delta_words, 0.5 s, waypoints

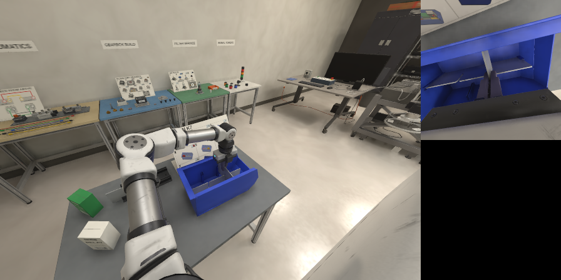R 71 551 509, 0 100 -1, 88 0 47, 2. Base. Head -28 36. Camera 685, 0 59 81, 100 0 0

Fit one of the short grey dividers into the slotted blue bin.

R down 54 near 1 tipaway 0 close 2 B500500500
